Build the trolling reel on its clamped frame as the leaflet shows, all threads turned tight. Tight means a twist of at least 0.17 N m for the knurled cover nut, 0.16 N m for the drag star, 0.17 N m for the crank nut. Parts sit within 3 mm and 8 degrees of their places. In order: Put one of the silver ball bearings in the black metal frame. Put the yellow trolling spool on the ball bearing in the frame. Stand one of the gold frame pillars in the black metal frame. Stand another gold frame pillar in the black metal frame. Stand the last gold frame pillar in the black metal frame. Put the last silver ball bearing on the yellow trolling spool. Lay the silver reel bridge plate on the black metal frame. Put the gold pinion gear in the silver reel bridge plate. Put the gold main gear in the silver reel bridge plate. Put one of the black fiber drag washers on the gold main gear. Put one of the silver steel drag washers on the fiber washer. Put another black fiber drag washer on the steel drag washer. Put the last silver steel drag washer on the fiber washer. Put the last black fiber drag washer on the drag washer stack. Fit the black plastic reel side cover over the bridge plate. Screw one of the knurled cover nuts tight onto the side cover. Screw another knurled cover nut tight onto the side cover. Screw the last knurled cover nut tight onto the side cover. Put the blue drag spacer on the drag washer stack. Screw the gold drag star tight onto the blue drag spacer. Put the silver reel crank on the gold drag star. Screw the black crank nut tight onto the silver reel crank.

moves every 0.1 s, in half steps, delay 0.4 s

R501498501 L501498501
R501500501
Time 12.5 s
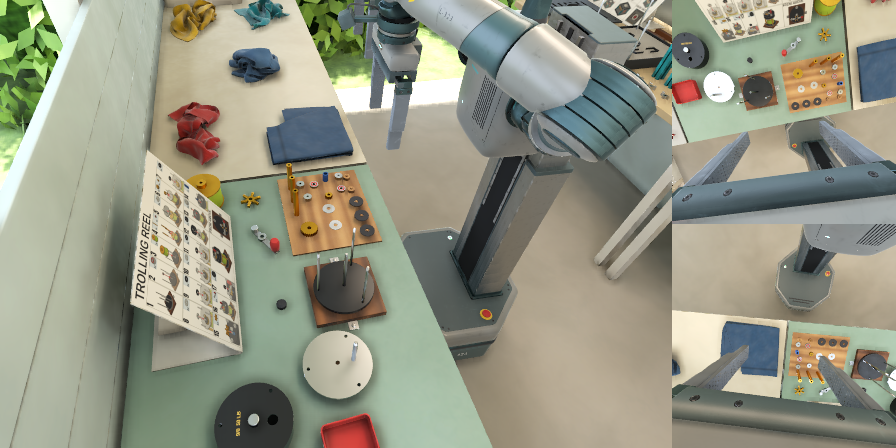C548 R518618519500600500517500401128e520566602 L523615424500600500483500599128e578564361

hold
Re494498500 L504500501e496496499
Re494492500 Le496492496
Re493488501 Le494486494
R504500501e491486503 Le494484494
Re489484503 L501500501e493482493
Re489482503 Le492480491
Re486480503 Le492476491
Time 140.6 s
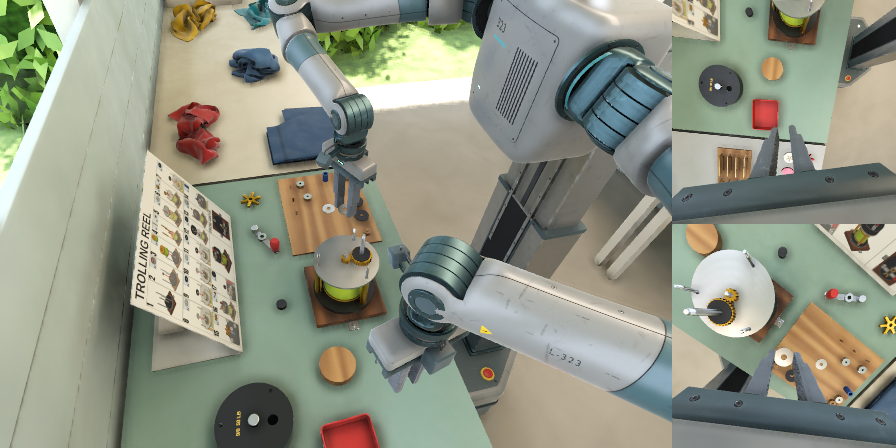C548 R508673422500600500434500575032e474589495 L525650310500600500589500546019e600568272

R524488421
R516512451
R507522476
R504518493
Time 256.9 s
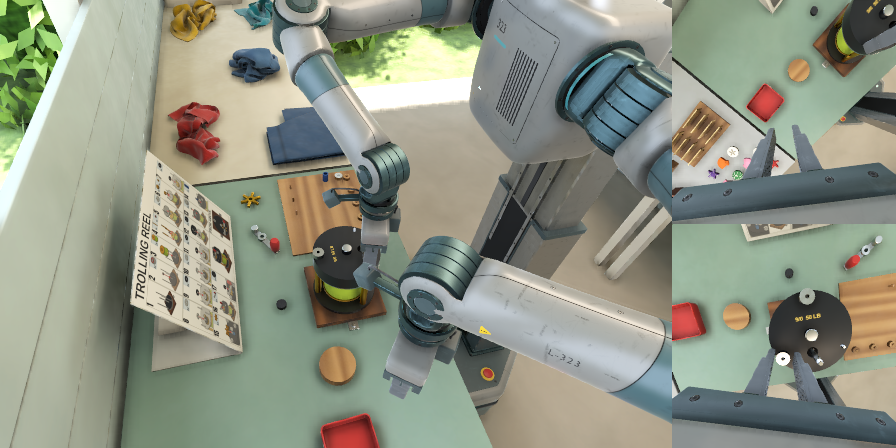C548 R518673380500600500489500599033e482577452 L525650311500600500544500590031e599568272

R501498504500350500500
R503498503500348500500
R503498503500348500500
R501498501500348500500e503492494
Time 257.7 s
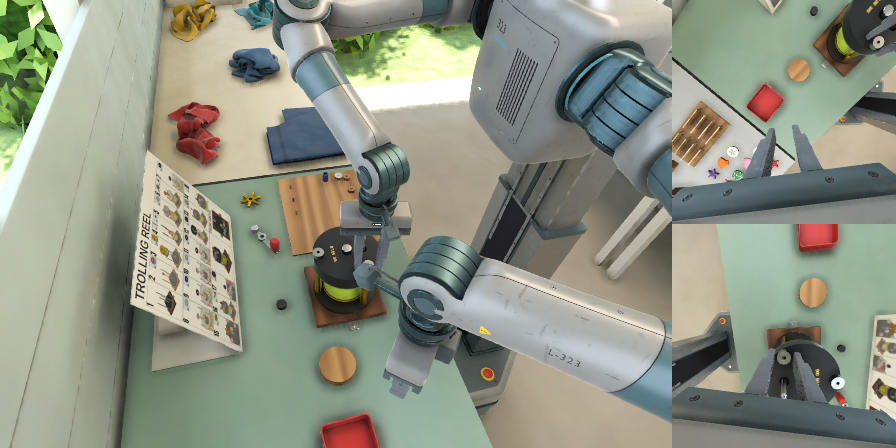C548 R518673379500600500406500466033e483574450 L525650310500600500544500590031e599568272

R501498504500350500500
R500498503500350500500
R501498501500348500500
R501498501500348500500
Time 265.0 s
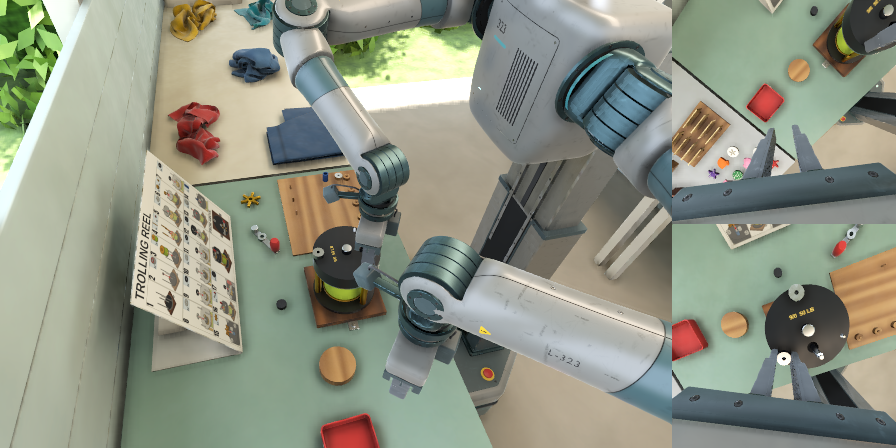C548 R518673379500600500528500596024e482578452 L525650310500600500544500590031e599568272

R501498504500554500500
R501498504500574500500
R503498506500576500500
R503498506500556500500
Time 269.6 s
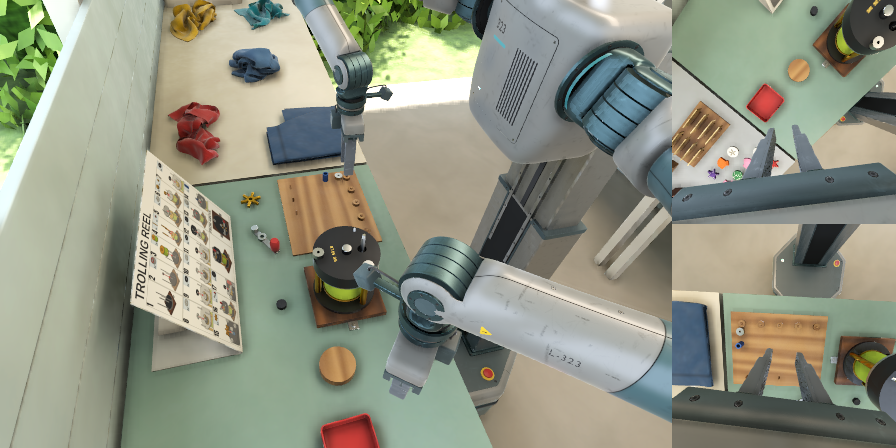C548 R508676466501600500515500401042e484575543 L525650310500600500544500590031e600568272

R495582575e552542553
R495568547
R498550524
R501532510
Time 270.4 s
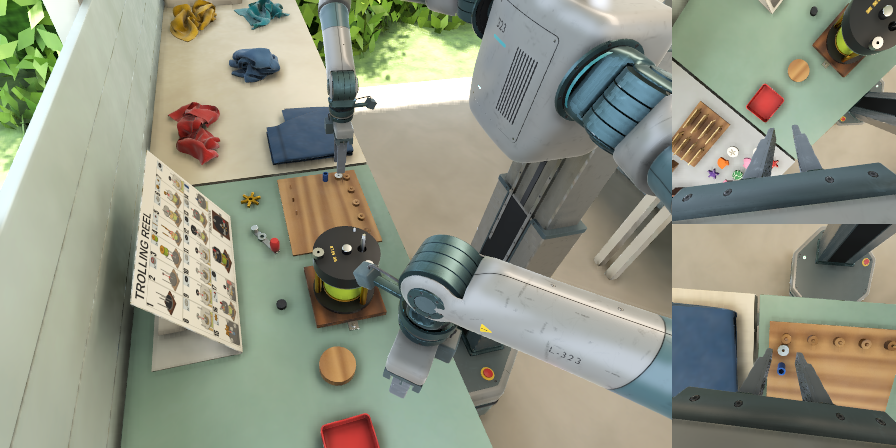C548 R505703495501600500515500401042e503592568 L525650311500600500544500590031e599568272

hold
R500498500
R500500497
hold
hold
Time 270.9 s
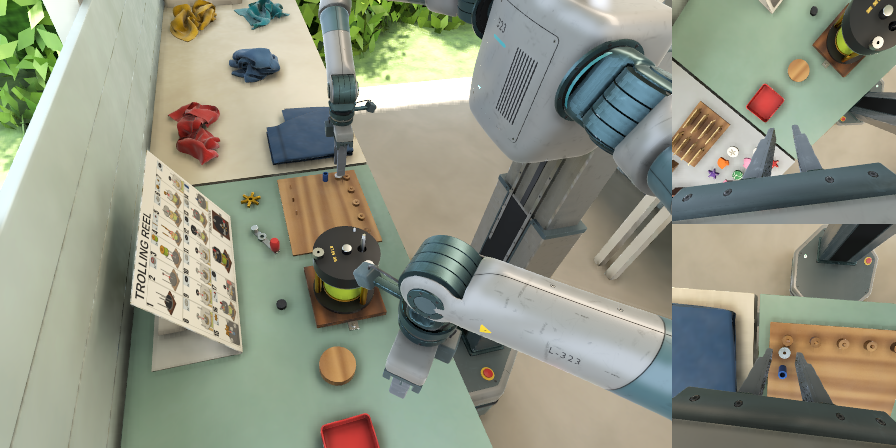C548 R505704495500600500515500401042e503593568 L525650311500600500544500590031e600568272

hold
R501498501
hold
hold
R501506501
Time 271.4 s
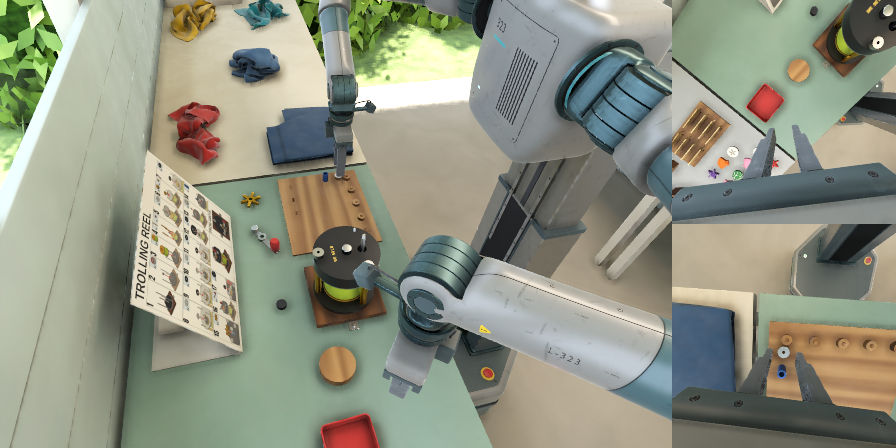C548 R505704495500600500515500401042e503593567 L525650311500600500544500590031e600568272

R501514501
R501526501e503524497
R501534501e510536502
R501536501
R503534503
R503526503
R503516500499500501460
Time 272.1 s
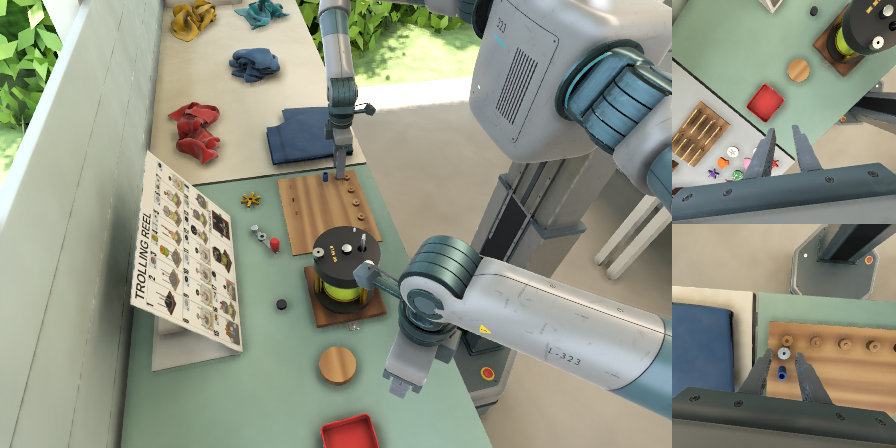C548 R505708495500600500515500401042e503596567 L525650311500600500544500590031e600568272

R501506499499500501460
R500502500499500501469
R501500501
hold
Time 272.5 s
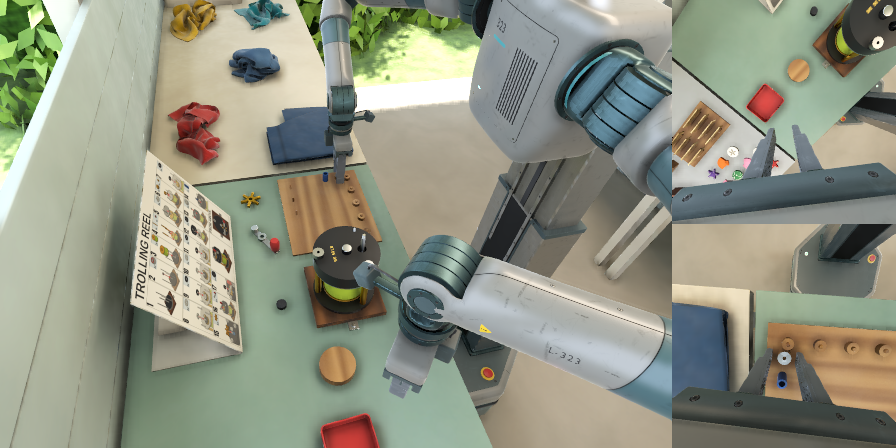C548 R505712495500600500515500401031e504600567 L525650311500600500544500590031e600568272

R501500501
hold
hold
hold
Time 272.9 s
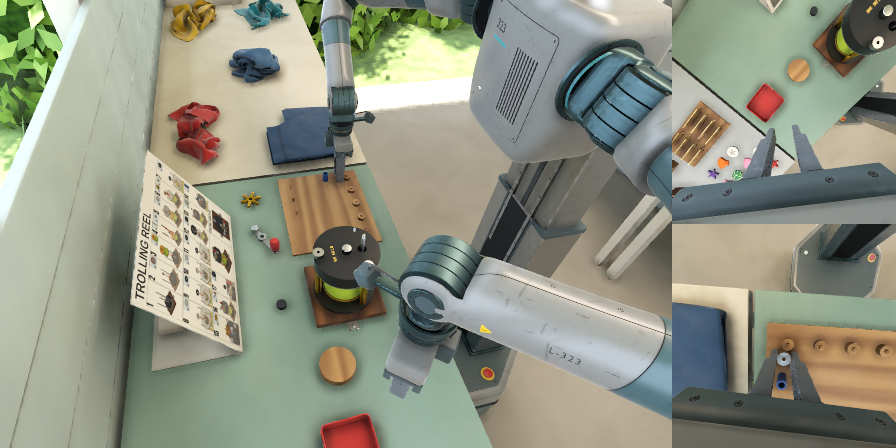C548 R505713495500600500515500401024e504600567 L525650311500600500544500590031e599568272

hold
R501486501
R501472499500496500500
R502448487500486500500
R505432470500474500500
R506416444501460501500
R508408417500448500500e434458430
R510406393501438499500
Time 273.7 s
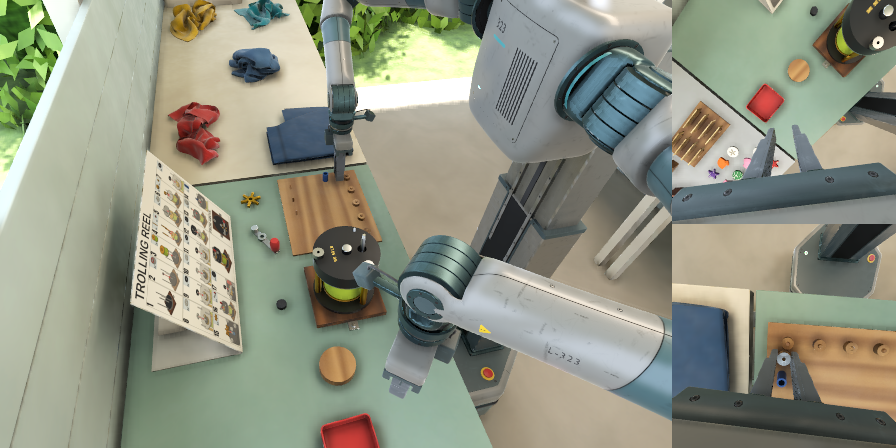C548 R505709494500600499517500401024e504598567 L525650311500600500544500590031e600568272

R511408377501430499500
R514414369500424500500
R516420364500420500500
R513426362500420500500e424444334
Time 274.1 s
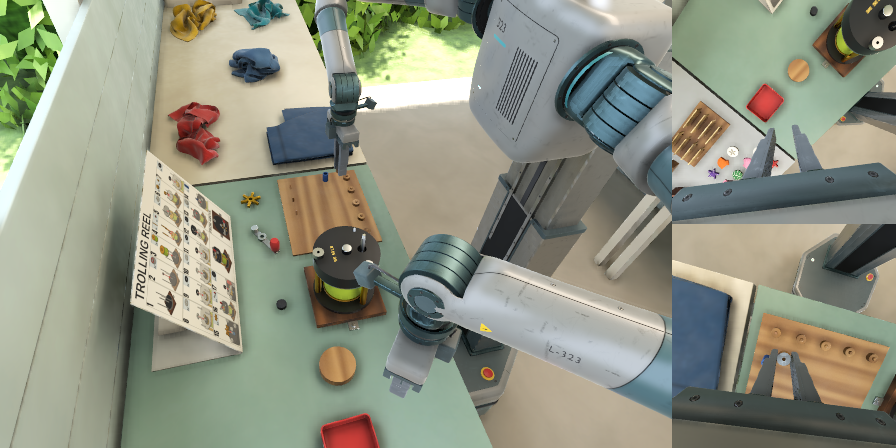C548 R506695482500600500542500409024e495592559 L525650311500600500544500590031e599568272

R513430359500418500500e434436329
R513434356500420500500
R515438355500420500500
R516442353500422500500
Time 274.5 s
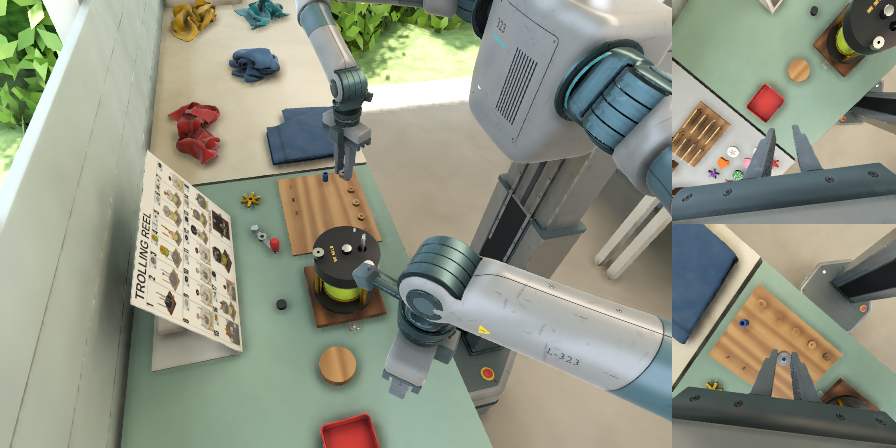C548 R508682460500600500577500436024e481584535 L525650311500600500544500590031e599568272

R515448352499424499500
R514458357497430500500
R514468369497438500500
R511486388497450500500e508488391
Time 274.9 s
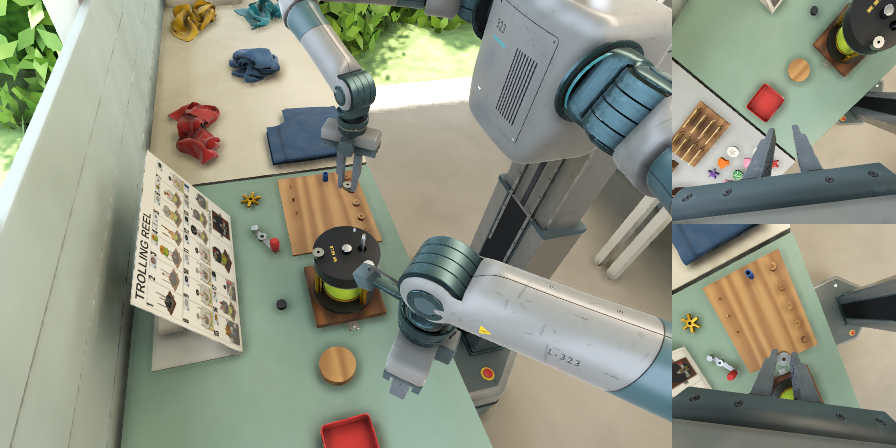C548 R509672436500600501597501476024e474574507 L525650310500600500544500590031e600568272

R510500412497462500500
R506512444499474501500
R505518470499484501500
R502514490
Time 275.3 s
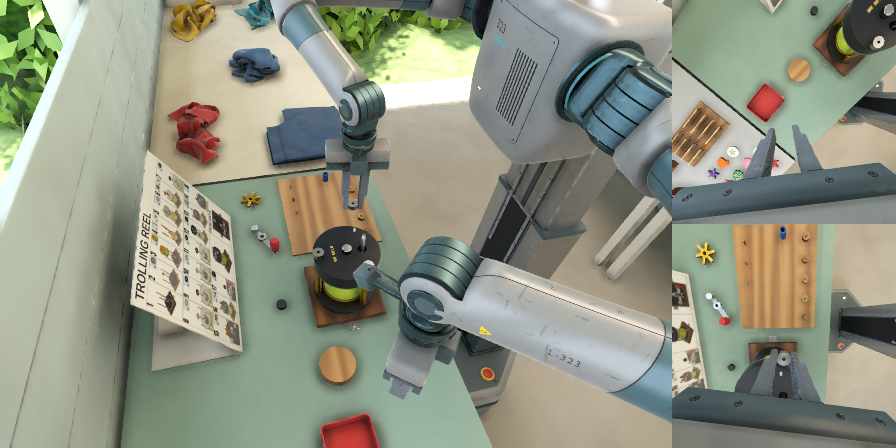C548 R511666414500600501599500513024e474570484 L525650310500600500544500590031e599568272

hold
hold
R503500503
hold
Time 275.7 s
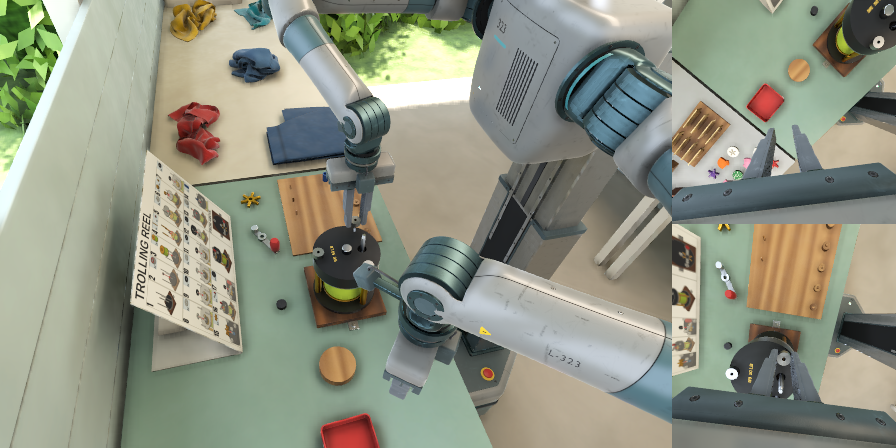C548 R512669406500600500597500525024e475571477 L525650310500600500544500590031e599568272

hold
hold
hold
R501498504
hold
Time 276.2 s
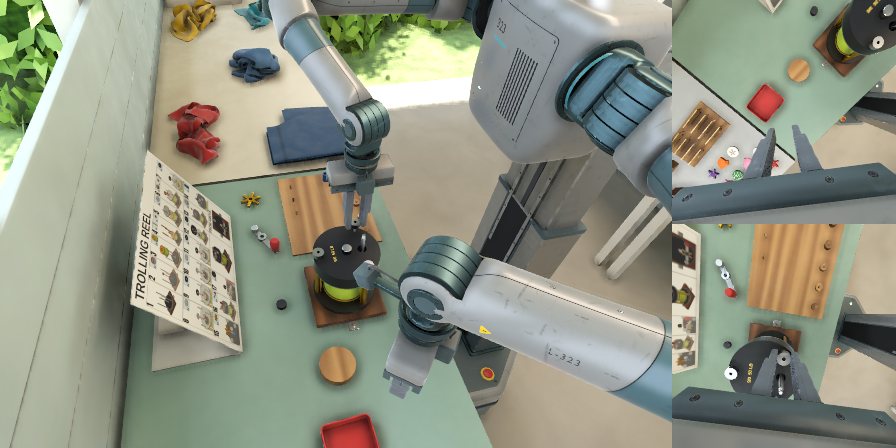C548 R512669406500600500597500525024e475571476 L525650310500600500544500590031e599568272

R501498504
R501498504
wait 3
R503502503
R501506504
R501508504
R500508503
R501508501
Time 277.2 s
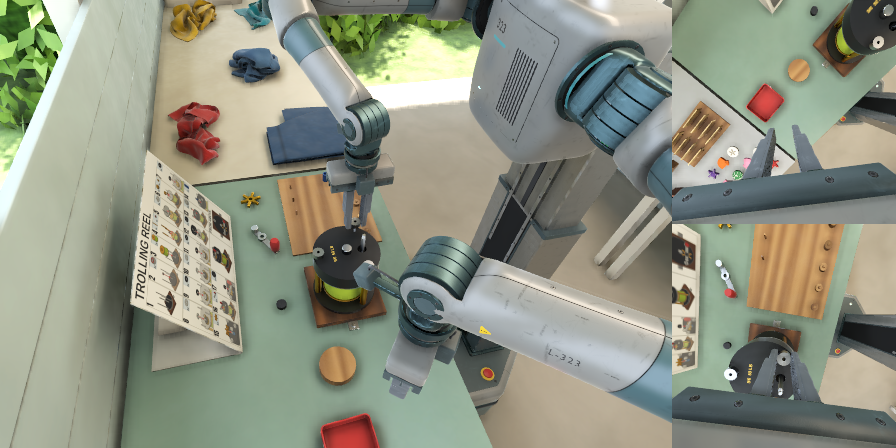C548 R512669407500600500597500525024e475571477 L525650310500600500544500590031e599568272

R501508501
R501508501
R503508503
R501508504
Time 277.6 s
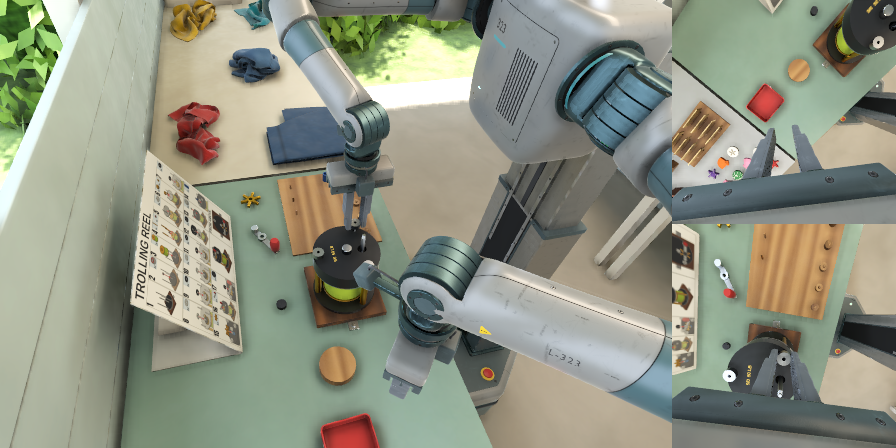C548 R512671407500600500597500525024e475573477 L525650310500600500544500590031e599568272

R501506504
R503498503
hold
hold
